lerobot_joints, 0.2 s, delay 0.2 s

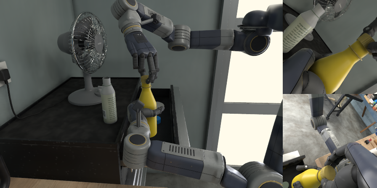R joints -5 96 -60 39 107 -104 -71, 499 83 1157, 1 0 -100, -57 82 0, 25, tips 15 26 124, 23 65 125, 7 67 125, -10 43 56, -22 42 51. L joints 33 37 -42 69 114 -83 5, 485 47 1049, -57 -82 0, -82 57 -4, 31, tips 8 -8 123, 21 -54 119, 4 -54 116, -12 -52 117, -30 -72 111. Torso joints 602. Camera 447 680 1351, 11 -92 -38, -99 -11 -3
{"right_j1.pos": -5.4, "right_j2.pos": 95.7, "right_j3.pos": -59.8, "right_j4.pos": 39.4, "right_j5.pos": 107.0, "right_j6.pos": -103.9, "right_j7.pos": -70.6, "right_grip.pos": 26, "right_thumb_x.pos": 14.6, "right_thumb_y.pos": 26.0, "right_thumb_z.pos": 123.9, "right_index_x.pos": 23.2, "right_index_y.pos": 65.0, "right_index_z.pos": 125.0, "right_middle_x.pos": 6.8, "right_middle_y.pos": 66.7, "right_middle_z.pos": 125.1, "right_ring_x.pos": -9.8, "right_ring_y.pos": 42.6, "right_ring_z.pos": 55.7, "right_little_x.pos": -21.8, "right_little_y.pos": 41.8, "right_little_z.pos": 50.9, "left_j1.pos": 33.5, "left_j2.pos": 37.4, "left_j3.pos": -41.7, "left_j4.pos": 68.6, "left_j5.pos": 114.4, "left_j6.pos": -82.7, "left_j7.pos": 5.1, "left_grip.pos": 33, "left_thumb_x.pos": 8.0, "left_thumb_y.pos": -7.9, "left_thumb_z.pos": 123.4, "left_index_x.pos": 21.2, "left_index_y.pos": -54.2, "left_index_z.pos": 119.4, "left_middle_x.pos": 3.9, "left_middle_y.pos": -54.4, "left_middle_z.pos": 115.8, "left_ring_x.pos": -11.8, "left_ring_y.pos": -52.3, "left_ring_z.pos": 117.5, "left_little_x.pos": -30.3, "left_little_y.pos": -71.7, "left_little_z.pos": 111.5, "t1.pos": 602.0}

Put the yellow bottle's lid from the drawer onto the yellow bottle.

{"right_j1.pos": -5.8, "right_j2.pos": 96.2, "right_j3.pos": -59.5, "right_j4.pos": 38.4, "right_j5.pos": 107.0, "right_j6.pos": -104.7, "right_j7.pos": -70.5, "right_grip.pos": 10, "right_thumb_x.pos": 17.9, "right_thumb_y.pos": 57.8, "right_thumb_z.pos": 112.0, "right_index_x.pos": 20.9, "right_index_y.pos": 49.3, "right_index_z.pos": 119.5, "right_middle_x.pos": 6.0, "right_middle_y.pos": 50.7, "right_middle_z.pos": 118.2, "right_ring_x.pos": -9.9, "right_ring_y.pos": 42.8, "right_ring_z.pos": 55.4, "right_little_x.pos": -21.4, "right_little_y.pos": 41.7, "right_little_z.pos": 51.1, "left_j1.pos": 33.7, "left_j2.pos": 37.8, "left_j3.pos": -41.8, "left_j4.pos": 69.1, "left_j5.pos": 114.1, "left_j6.pos": -82.6, "left_j7.pos": 5.4, "left_grip.pos": 18, "left_thumb_x.pos": 8.8, "left_thumb_y.pos": -22.3, "left_thumb_z.pos": 123.7, "left_index_x.pos": 20.4, "left_index_y.pos": -45.6, "left_index_z.pos": 115.8, "left_middle_x.pos": 4.7, "left_middle_y.pos": -47.1, "left_middle_z.pos": 110.4, "left_ring_x.pos": -11.1, "left_ring_y.pos": -46.6, "left_ring_z.pos": 114.6, "left_little_x.pos": -28.9, "left_little_y.pos": -69.7, "left_little_z.pos": 111.6, "t1.pos": 602.1}
